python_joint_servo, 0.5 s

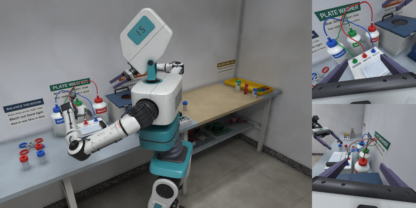R joints 73 93 -73 95 -35 43 -62, 538 -414 313, 71 57 -41, 62 -78 0, 128. L joints 61 25 -54 87 78 -56 160, 596 -41 224, 34 -75 -57, -91 -41 0, 128. Torso joints 392. Base. Camera -281 1031 857, 29 -87 -41, -95 -29 -4
right.servo_j([1.267, 1.625, -1.276, 1.657, -0.614, 0.744, -1.081])
right.gripper.move(0.128)
left.servo_j([1.060, 0.437, -0.950, 1.519, 1.358, -0.971, 2.797])
left.gripper.move(0.128)
torso.move(0.392)
base.move(0.000, 0.000, 0.000)

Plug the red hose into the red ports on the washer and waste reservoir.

finish()
